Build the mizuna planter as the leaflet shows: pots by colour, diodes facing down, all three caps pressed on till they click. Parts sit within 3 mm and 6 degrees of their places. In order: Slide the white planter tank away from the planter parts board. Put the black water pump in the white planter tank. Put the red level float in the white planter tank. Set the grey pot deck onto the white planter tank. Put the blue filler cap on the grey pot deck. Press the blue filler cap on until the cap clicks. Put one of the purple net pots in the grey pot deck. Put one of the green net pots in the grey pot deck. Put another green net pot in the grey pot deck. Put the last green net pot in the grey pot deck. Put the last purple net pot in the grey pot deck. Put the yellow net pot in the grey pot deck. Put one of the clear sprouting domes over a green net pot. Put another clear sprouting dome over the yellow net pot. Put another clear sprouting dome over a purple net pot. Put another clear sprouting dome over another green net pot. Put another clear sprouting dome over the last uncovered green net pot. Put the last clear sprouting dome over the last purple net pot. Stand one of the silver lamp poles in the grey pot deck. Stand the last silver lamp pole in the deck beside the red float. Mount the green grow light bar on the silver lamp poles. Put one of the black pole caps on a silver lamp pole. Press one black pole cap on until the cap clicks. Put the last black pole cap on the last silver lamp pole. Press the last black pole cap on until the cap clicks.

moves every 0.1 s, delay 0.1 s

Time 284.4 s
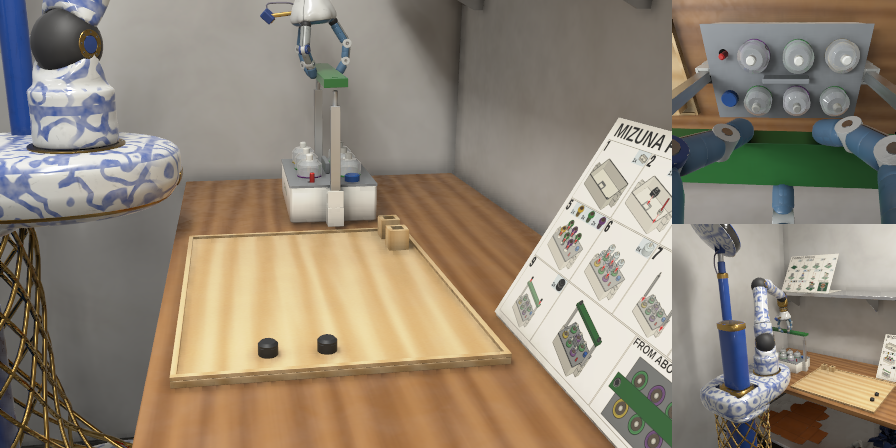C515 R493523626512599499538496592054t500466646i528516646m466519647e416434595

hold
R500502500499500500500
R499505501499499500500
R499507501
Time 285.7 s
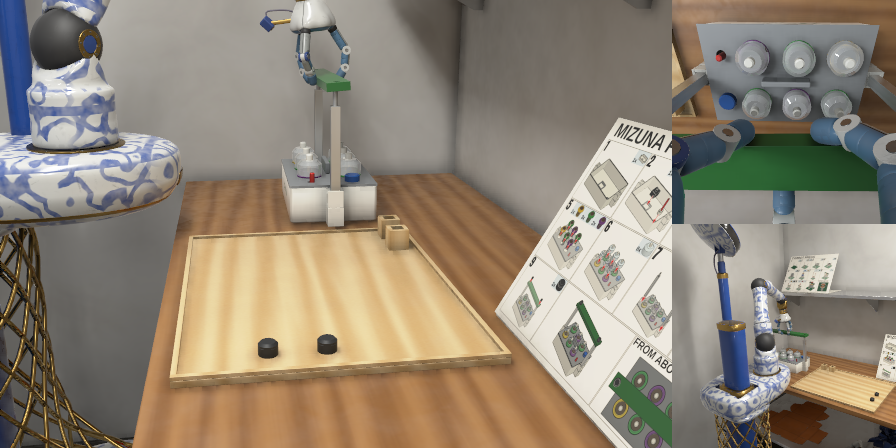C515 R493527626512599498538497593053t500467646i529514645m467519647e416435596

R500489500e497499501
R500483499i495502499
R500483499
R500485499
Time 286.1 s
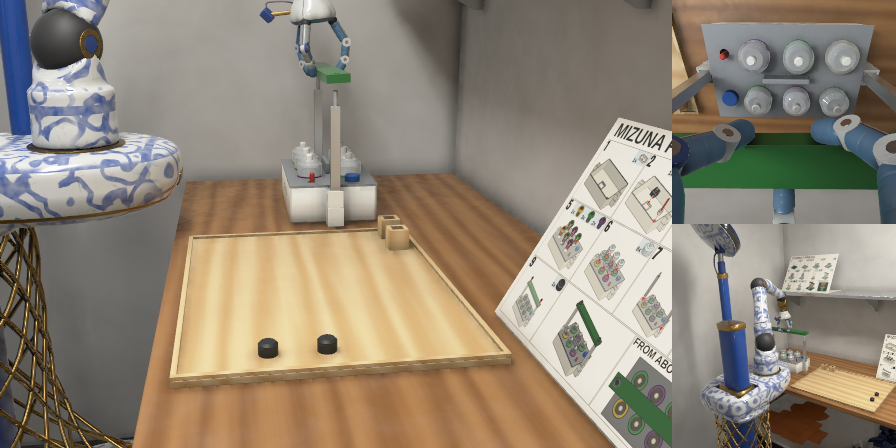C515 R493522626512599498538497593053t500467646i529514646m466519647e415434596

R500491500
hold
hold
hold
hold
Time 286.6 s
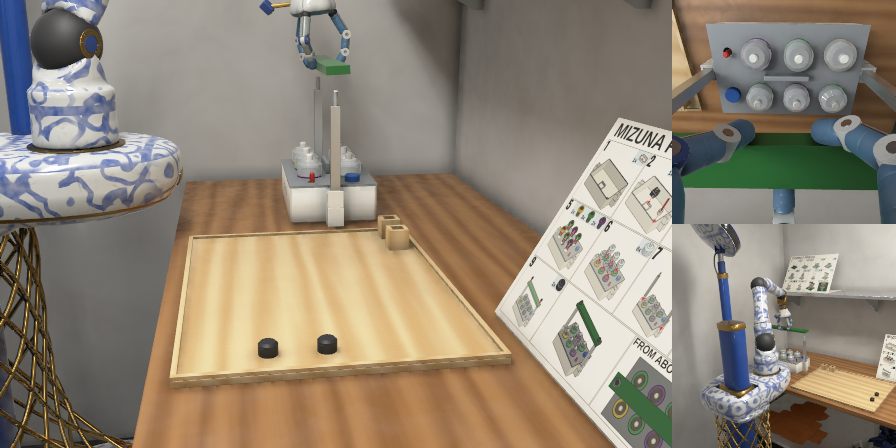C515 R493519626512599498537497593053t500467646i528515645m466519647e415433595

R500503501500501502500
R500508502500501504500t500502499i495502499m510493497
R501509502500501503500
R500507500
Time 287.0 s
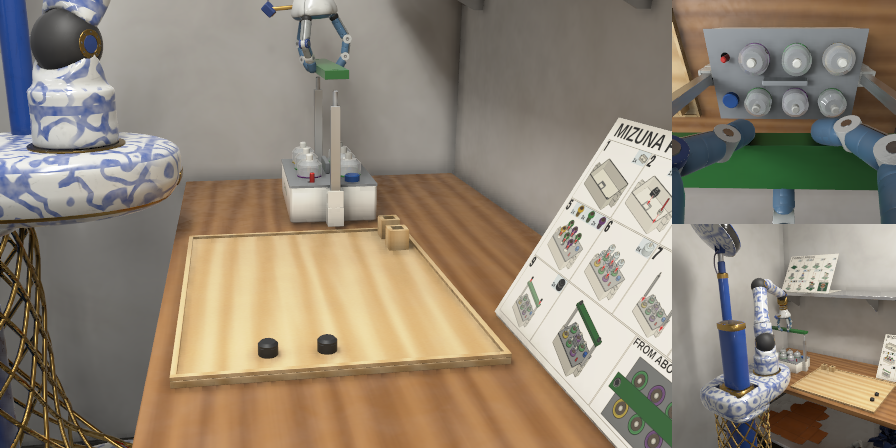C515 R493521627508600498539499592053t500467646i528515645m466519647e416435596

R499504500
hold
R500499500
hold
hold
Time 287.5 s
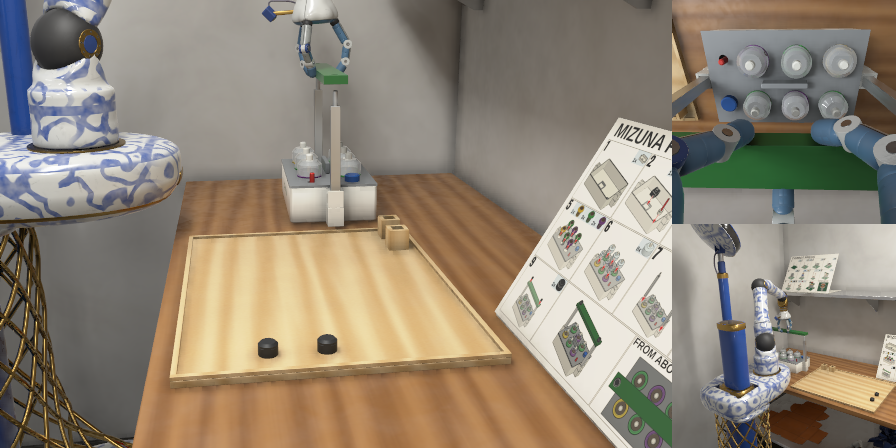C515 R493523627508600498539499592053t500467646i528515645m466519647e417435597

R500502499
R500504498
R500506498500499499500
R500506499
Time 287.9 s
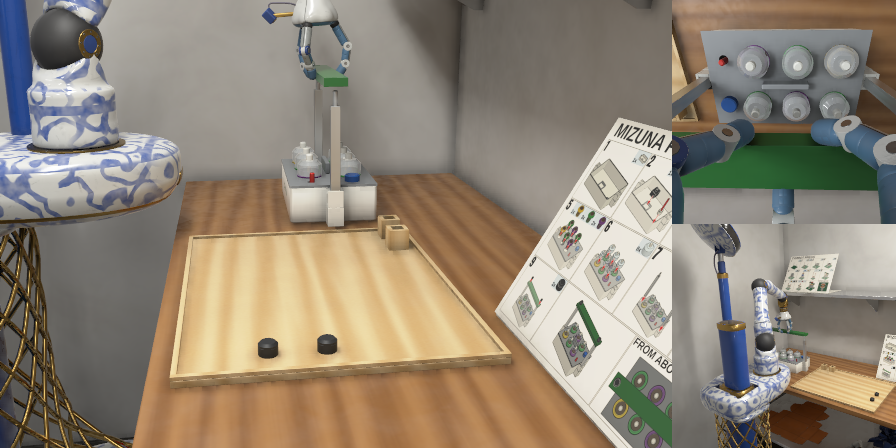C515 R493524626508600498539499592053t500467646i528515645m466519647e417435597

R499506499
R500506499
R500506500
R500505500
